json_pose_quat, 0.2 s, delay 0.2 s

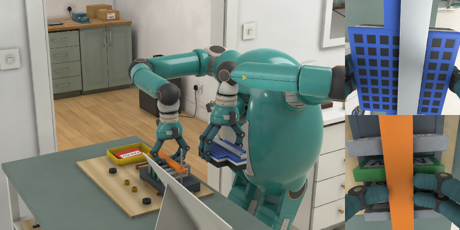R 410 43 92, -1 0 -100, -100 1 1, 25, tips 0 -23 129, 12 19 132, -12 19 132. L 369 269 201, 6 -1 -100, -100 2 -6, 95, tips 0 58 146, 12 -54 147, -12 -54 147. Base. Camera 1219 1401 797, -49 -81 -32, -86 52 0
{"right": {"position": [0.410, 0.043, 0.092], "rotation": [0.004, 0.702, -0.712, -0.006], "gripper": 0.025, "thumb": [0.000, -0.023, 0.129], "index": [0.012, 0.019, 0.132], "middle": [-0.012, 0.019, 0.132]}, "left": {"position": [0.369, 0.269, 0.201], "rotation": [0.017, -0.698, 0.716, -0.024], "gripper": 0.095, "thumb": [0.000, 0.058, 0.146], "index": [0.012, -0.054, 0.147], "middle": [-0.012, -0.054, 0.147]}, "base": [0.000, 0.000, 0.000]}

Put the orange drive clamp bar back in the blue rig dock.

{"right": {"position": [0.410, 0.043, 0.091], "rotation": [0.005, 0.702, -0.712, -0.007], "gripper": 0.045, "thumb": [0.000, -0.030, 0.129], "index": [0.012, 0.032, 0.130], "middle": [-0.012, 0.032, 0.130]}, "left": {"position": [0.370, 0.269, 0.203], "gripper": 0.081, "thumb": [0.000, 0.045, 0.147], "index": [0.012, -0.045, 0.147], "middle": [-0.012, -0.044, 0.147]}}
